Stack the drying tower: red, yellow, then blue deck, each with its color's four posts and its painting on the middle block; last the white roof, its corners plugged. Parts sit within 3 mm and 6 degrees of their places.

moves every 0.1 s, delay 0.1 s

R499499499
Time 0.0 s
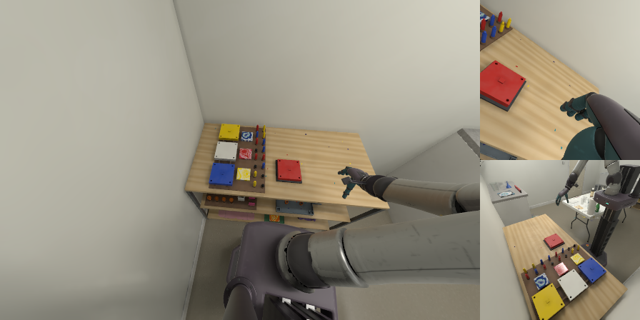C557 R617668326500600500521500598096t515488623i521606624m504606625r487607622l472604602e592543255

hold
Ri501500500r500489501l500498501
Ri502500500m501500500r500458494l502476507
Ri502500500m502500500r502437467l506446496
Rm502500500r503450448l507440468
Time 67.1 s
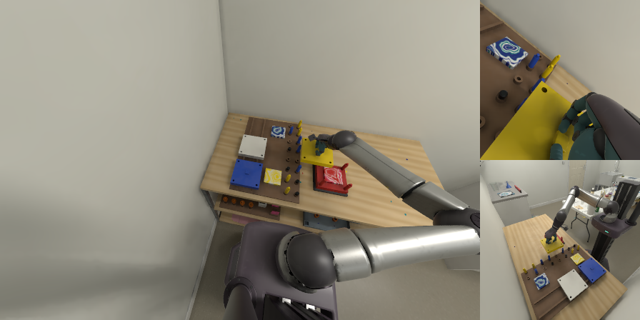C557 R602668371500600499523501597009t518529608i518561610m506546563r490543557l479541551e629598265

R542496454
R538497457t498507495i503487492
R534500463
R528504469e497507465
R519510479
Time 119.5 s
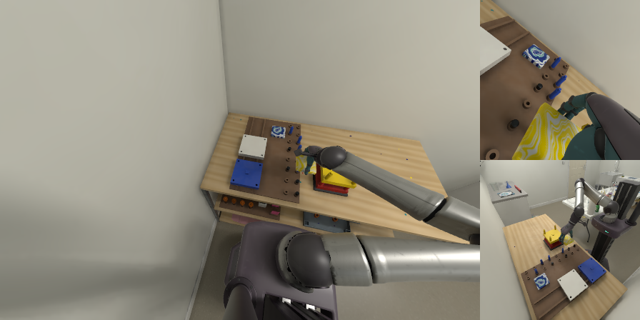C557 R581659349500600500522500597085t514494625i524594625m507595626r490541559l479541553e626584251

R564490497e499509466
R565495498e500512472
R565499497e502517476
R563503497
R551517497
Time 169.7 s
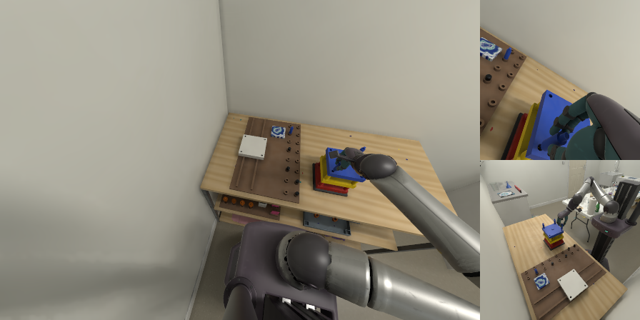C557 R604644336504600509541490591010t515533625i523557625m506558625r490543556l478542551e620587221

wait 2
R499500500
R499501500499500500500
R499503500
R499504500
R499505500
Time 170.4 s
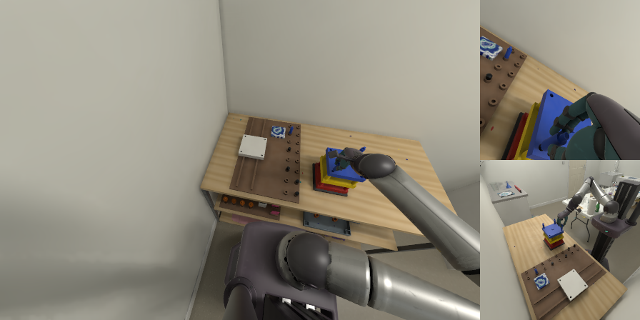C557 R604645337504600508541491591010t515533625i523557625m506558625r490543556l478542551e621586222

R499506500
R499508500
R499508499
R499506499
hold
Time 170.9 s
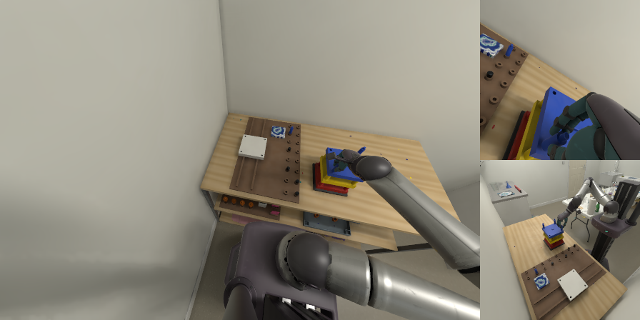C557 R604648337504600508541491591010t515533625i523557625m506558625r490543556l478542551e621587223

hold
hold
Rt500509497i499496498m500495498
Rt500503499i500499499m500498499
Rt500499500i500501500m500501500
R500499500t500497500i500503500m500503500
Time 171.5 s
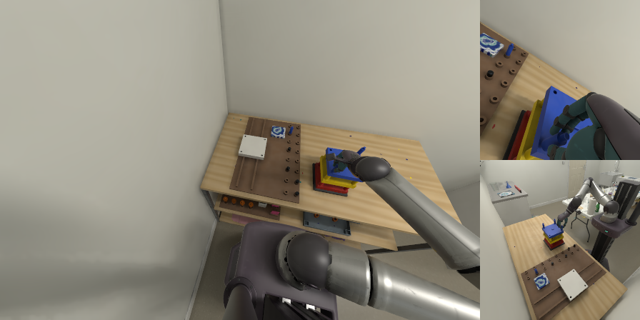C557 R604649337504600508541491591011t515532625i524558625m506559625r490543556l478542551e621588223

Rt500495500i500505500m500505500
Rt500491500i500511500m500510500r500498504l500498504
Rt500494500i500508500m500508500r500499504l500499503
Rt500497500m500504500r500498507l501498505
hold
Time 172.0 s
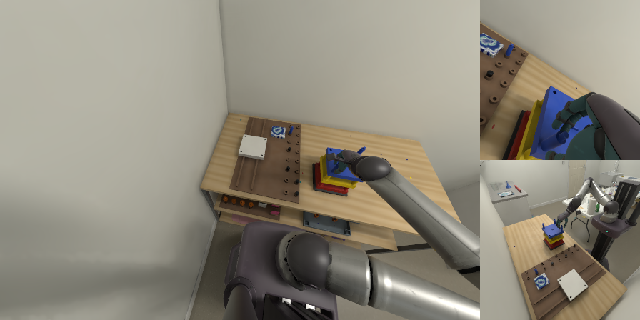C557 R604649337504600508541491591030t515524625i524568625m506569625r490541560l478541554e621588223

Rt500501500r500499505l500500502
Rm501500500r500500502l500500502
R499497499r500500502
R499492499l500500502
R499484499
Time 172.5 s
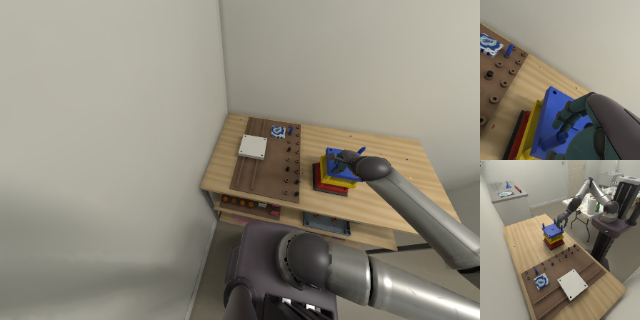C557 R604648337504600508541491591029t515525625i524569625m507569625r490540565l478539558e621588223

R499477503e497491500
R496473516500499500500l501500501e501489515
R492475532500498500500e506488534
R488488548500497500500e511490553
R486502558500496500500l500499501e513496565
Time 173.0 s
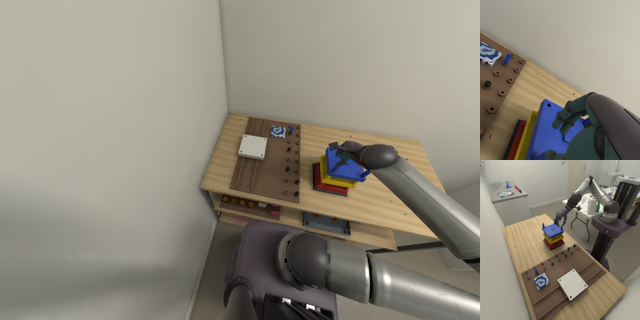C557 R603639343504600508540491591029t515525625i524569625m507569625r490540566l479540559e621584227

R485516561501496500500e512504569
R485523561501496499500e510511569
R485527559501496499500e507516567
R485528559e503519566
R485529559501497500500e499521564
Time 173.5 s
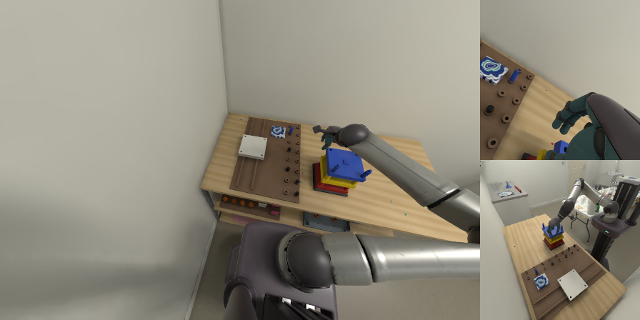C557 R597646368503600508534491594029t515525625i524569625m507569625r490540566l479539560e626585254

R485529559501497500500e495522562
R486528559501496500500e492524559
R486528559501496499500e489525557
R486528559501496499500e485526556
R486528559501496500500e481526555
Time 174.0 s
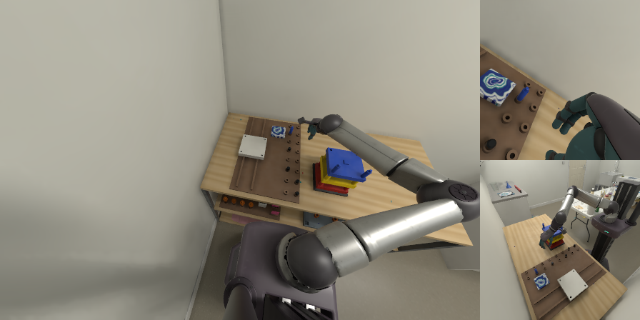C557 R591659394503600509529491595029t515525625i524569625m507569625r490540566l479539560e624594281

R486528559501496500500e478529553
R487528558501497500500
R487527557501497500500
R488526553501497499500
R490523544501497499500
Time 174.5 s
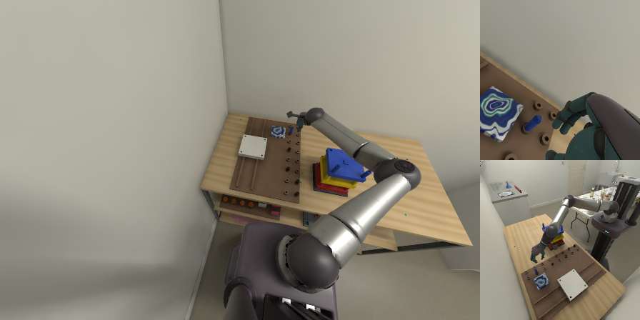C557 R586671419502600509524491597029t515525625i524569625m507569625r490540566l479539560e614605303

R492518533
R496511519501499500500
hold
hold
hold
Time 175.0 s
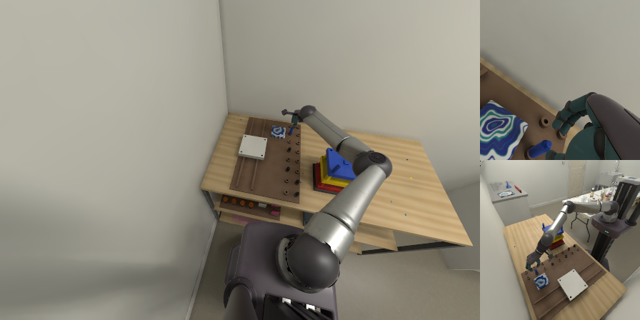C557 R583677430502599510522490597029t515525625i524569625m507569625r490540566l479539560e605611314

hold
hold
hold
R500499498
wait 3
R499509499e501509502
R498519498t500506500i500496501m500495500
R498527498
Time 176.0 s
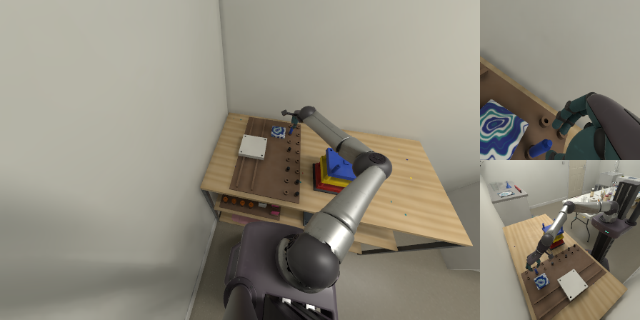C557 R583678430502599510522490597029t515525625i524569625m507569625r490540566l479539560e606612314

R499527499t500506500i500495500m500494500
R499519499t500506500i500493500m500494500
Rt500505500i500493500m500494500
Ri500493500m500494500
Rt500500499i500494499m500500499
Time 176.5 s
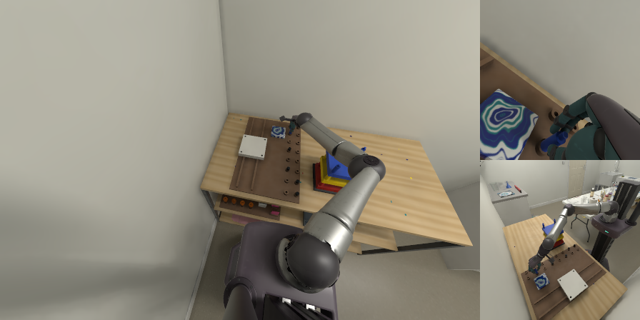C557 R583686429502599510522490597012t515533625i524560626m507561626r490540566l479539560e605617314

R500501499t501507498i500497499m499497498l500500499
Rt501512496i499497498m499495497r500500497l501500498
Rl501500497
Rt501510497i499496498r500500497
Rt501509498r500500497l501500497
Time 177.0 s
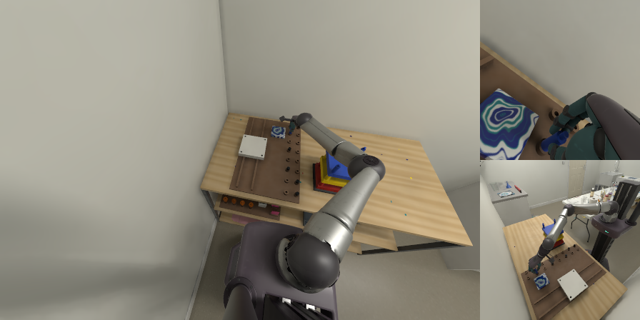C557 R583687429502599510522490597010t515534624i524559626m506560625r490540563l479539558e605617314

Rr500500497
R500493499
R500482498r500500497l500500498
R503469492t501510497i499495499l500500498
R508458480501501500500r500501497l500501498e517479482
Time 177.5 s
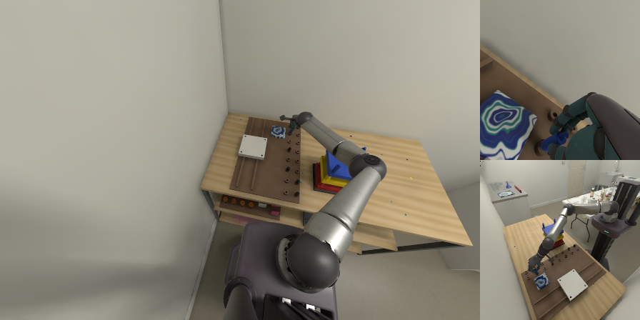C557 R583684429502599510522490597010t515534625i524558625m506560625r490540559l479539554e605616314

R515455467500502500500t501511497m500494498l500501498
R520457456500503500500t501512496i498494498
R523461449500504500500r499501499l500501499
R523464446500504500500m500493497
R524464445500504500500r499501499l500501499e525474449
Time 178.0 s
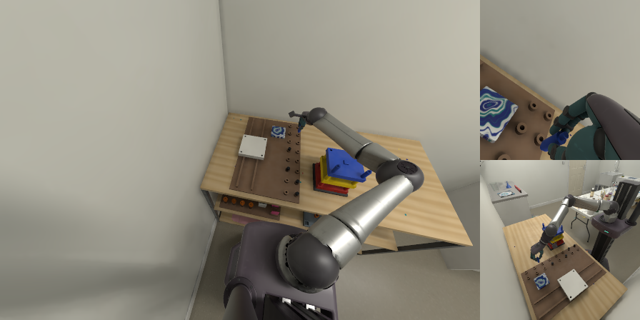C557 R590667414503599511526489596010t515534624i523558626m506560626r490541557l479540552e615605302

R524465444499504500500e522476447
R524465444499504501500
R524465445499504501500i499494498r500502499l500501500
R524464445500503500500
R524464445500503500500e507477442
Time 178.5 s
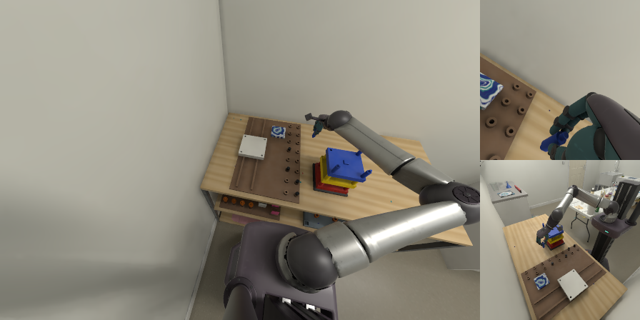C557 R600652391503599510531489594010t515534624i523558626m506560625r490543556l478542551e624594279

R524467444499504500500e505482441
R524471444499504500500
R521483452499503500500
R515501465500502500500
R508512481
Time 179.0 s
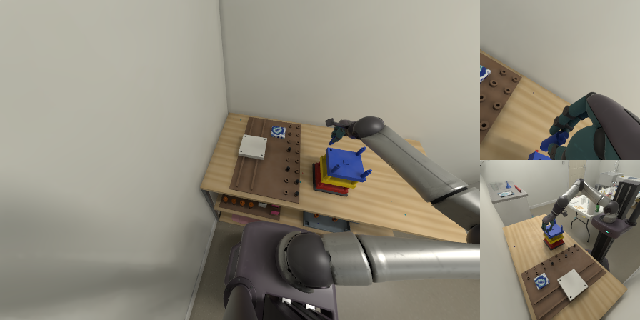C557 R610641369504599510536489593010t515534624i524558626m506560625r490543556l478542551e626586254

hold
R500505497
hold
hold
hold
hold
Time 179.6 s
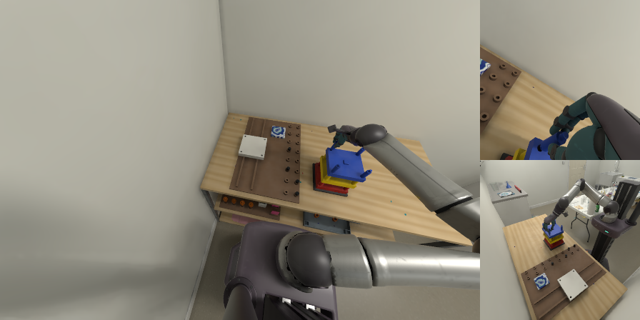C557 R612645366504599510537489592010t515534624i524558626m506560625r490543556l478542551e626587249

R498500500
R498501499
R498503499
R498505499
R499506499
R499507499
R499508499
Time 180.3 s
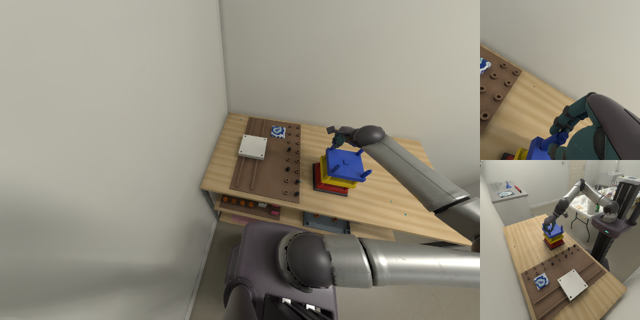C557 R611646366504599510537489592010t515534624i524558626m506560625r490543556l478542551e627587250

hold
R498502499
hold
hold
R499500499
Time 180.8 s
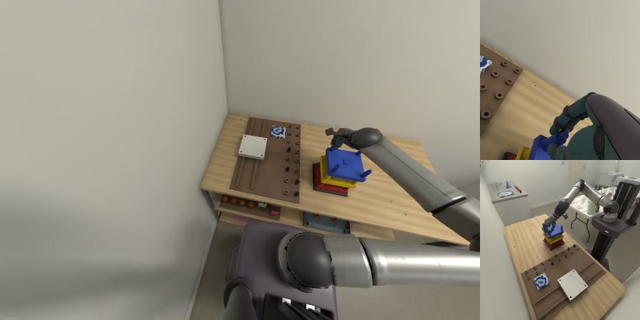C557 R611648366504599510537489592010t515534624i524558626m506560625r490543556l478542551e627588250

hold
Rt500506498i500497499m500497499
Rt500499500i500499500m500499500
Rt500498500i500502500m500502500
Rt500496500i500505500m500504500
Rt500491500i500511500m500510500r500499502l500499501
Rt500493500r500496504l501498505
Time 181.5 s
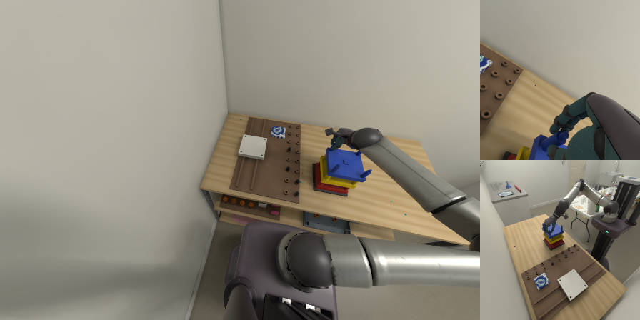C557 R611649366504599510537489592015t515531624i524561626m507562626r490543556l478542551e627588250

Ri500505500m500504500r500499505l500499503
Rr500499503l501499505
Rr500501504l501499504
hold
R499497499t500489500i500511500m500510500r500501503l500499502
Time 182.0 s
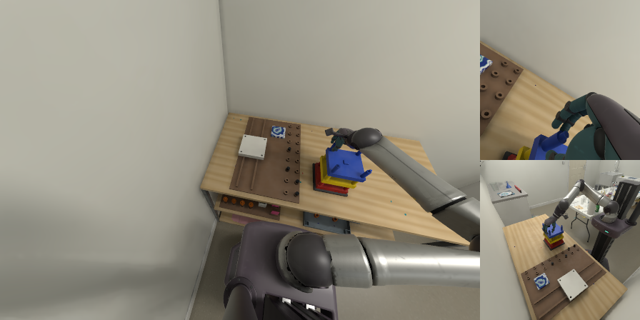C557 R611649366504599510537489592030t515525624i524569626m507569626r490541561l478540557e627588250

R499494499t500477500i500522500m500522500r500500502
R499487499t501472500i500531499m500528500l500500501
R499478500t501479500m500523499r500499501e497492499
R493473509499500500500t500487499m500513499r500499501e497490508
R482474524499499500500t500494499
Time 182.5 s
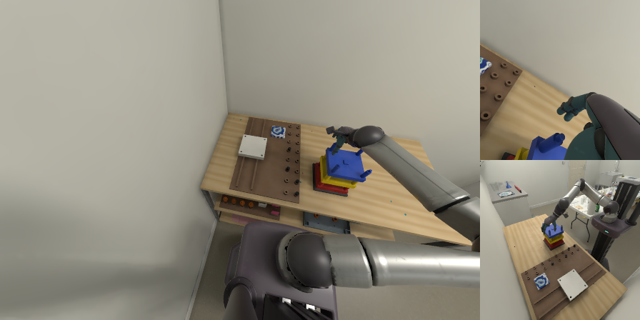C557 R611645366504599510537489592088t515496625i524600626m507598626r490541565l478539559e626587250

R471484540498497500500
R464499550498497501500
R463515552498496501500
R464528550498497501500e492516562
R466536547498497500500e490522560
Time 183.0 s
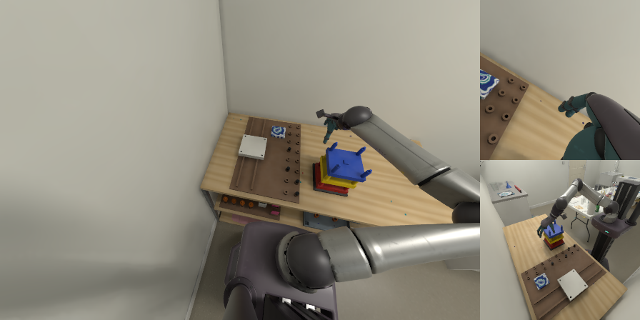C557 R600641382502600507534492594096t515491624i524602625m507603625r490540566l478539559e624584268

R467541545498497500500
R467542544499497500500
R468542544499497500500
R468543544499497500500
R468543545499497501500e475533551
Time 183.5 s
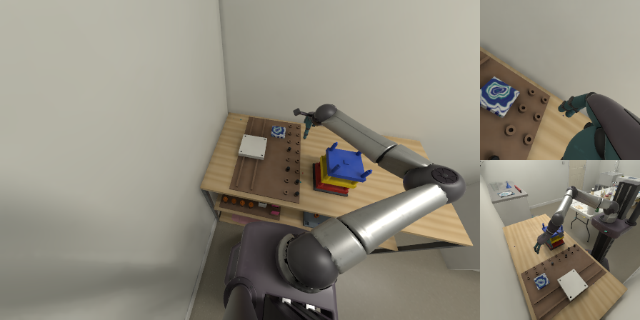C557 R587657401502600504529496596096t515490624i524602625m507603625r490540566l478539559e618593292

R468543545499497501500e472534548
R468543544499497500500e467535548
R469541543499497500500
R469540542499497500500
R473535537499497500500
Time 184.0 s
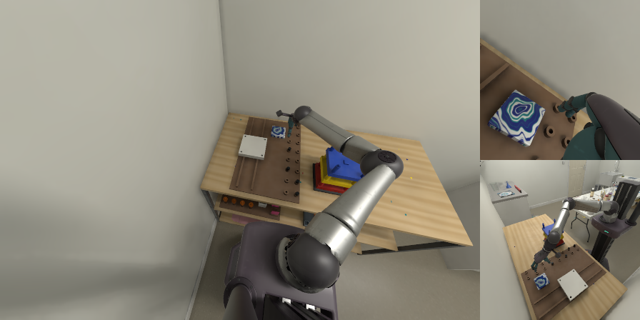C557 R573676420501600501525499597096t515490624i524602625m507603625r490540566l478539559e606607313

R478529531499498500500
R486520521
R493510511
hold
hold
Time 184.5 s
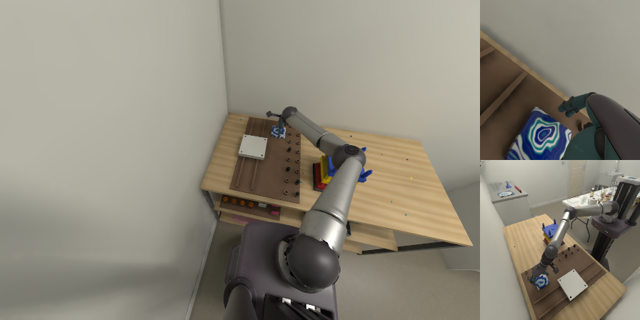C557 R565688432500600499522501597096t515490624i524602625m507603625r490540566l478539559e593616324

R500499499
hold
R500500499
R499506499
R498513499
R498518499
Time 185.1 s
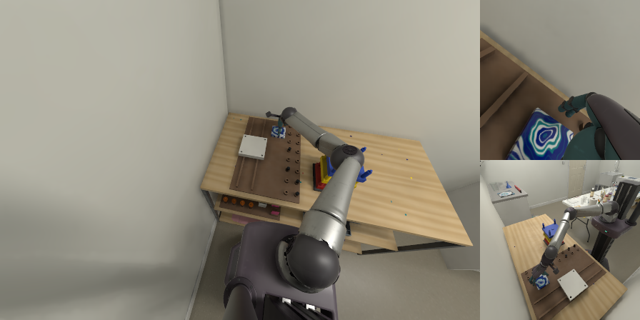C557 R565689433500600500522500597096t515490624i524602625m507603625r490540566l478539559e592617324

R499518498t500506500i500494500m500495500
R500514498
R501508499t500505500i500494500m500495500
Rt499500500i500499500m500495500
R500501499m500495500
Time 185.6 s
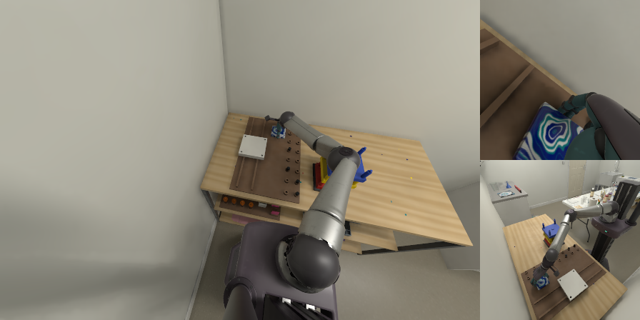C557 R564695433500600500522500597087t515495624i524597625m507598625r490540566l478539559e591620325

Rt500503500i500498500m499500500
Rt501510501i499496500m500499500r500500499l501500499
Ri499496501r500500497l501500497
Rt501509501i500495501m500496500
Ri500494501r500500497l500500497
Rt500507501r500500497
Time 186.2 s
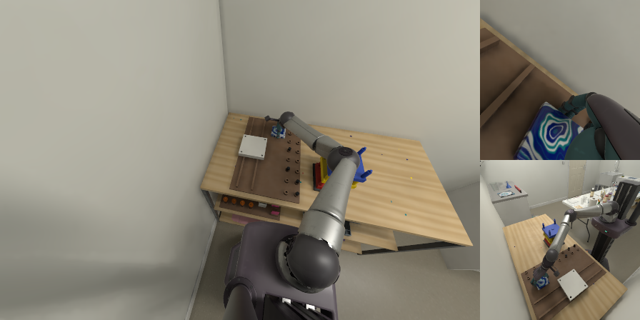C557 R564695433500600500522500597084t515497624i524596625m506597625r490540563l479539557e591620325

R501494498l500501498
R503483495
R508471488r500501499l500501499e518486489
R517461476
R524456466
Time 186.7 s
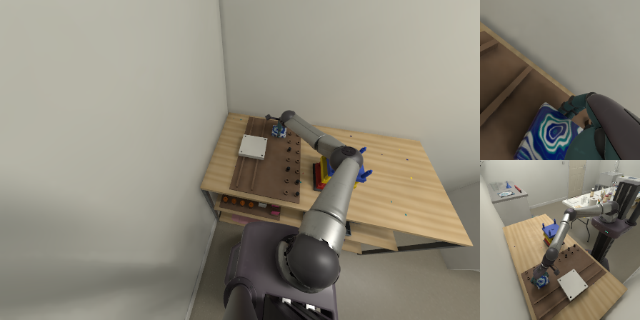C557 R565691431500600500522500597083t515497624i524595625m506595625r490540560l478540554e594617324

R528454460
R529454457
R530454456
R530454456e532473456
R530454456
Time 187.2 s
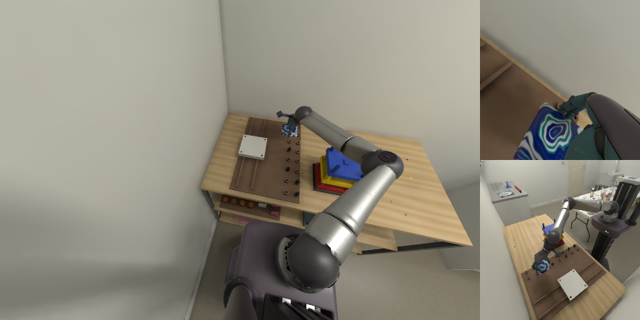C557 R576673416501600500523499597083t515498624i524595625m506595625r490541560l478540554e609604309

R530455456
R530455456
R529454456
R529454456
R530456455e514481449
